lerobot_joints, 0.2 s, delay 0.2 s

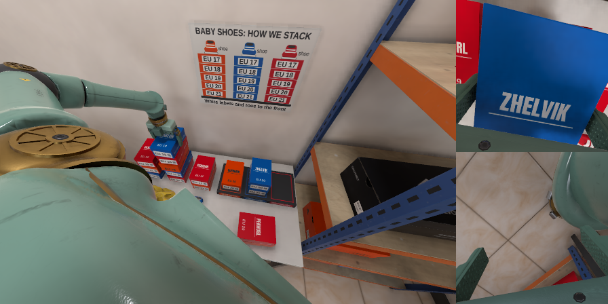R joints -11 19 -45 36 22 -16 36, 26 -310 561, 0 1 -100, 1 100 1, 110. L joints 64 94 -95 93 108 -66 -133, 279 588 981, 0 0 -100, 50 -87 0, 110. Torso joints 472. Base. Head 41 50. Camera 86 50 1505, 48 42 -77, 65 -76 0
{"right_j1.pos": -10.8, "right_j2.pos": 19.4, "right_j3.pos": -45.1, "right_j4.pos": 36.2, "right_j5.pos": 21.5, "right_j6.pos": -15.7, "right_j7.pos": 35.7, "right_grip.pos": 100, "left_j1.pos": 64.2, "left_j2.pos": 94.2, "left_j3.pos": -95.4, "left_j4.pos": 93.4, "left_j5.pos": 108.5, "left_j6.pos": -66.3, "left_j7.pos": -133.0, "left_grip.pos": 100, "t1.pos": 472.4, "forward.pos": 0.0, "left.pos": 0.0, "turn_left.pos": 0.0, "pan.pos": 40.9, "tilt.pos": 50.4}

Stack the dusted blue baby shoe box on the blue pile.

{"right_j1.pos": -10.8, "right_j2.pos": 19.4, "right_j3.pos": -45.1, "right_j4.pos": 36.1, "right_j5.pos": 21.5, "right_j6.pos": -15.6, "right_j7.pos": 35.7, "right_grip.pos": 100, "left_j1.pos": 63.7, "left_j2.pos": 93.6, "left_j3.pos": -95.8, "left_j4.pos": 92.8, "left_j5.pos": 108.0, "left_j6.pos": -65.0, "left_j7.pos": -133.4, "left_grip.pos": 100, "t1.pos": 472.4, "forward.pos": 0.2, "left.pos": 0.0, "turn_left.pos": 0.0, "pan.pos": 40.9, "tilt.pos": 50.4}
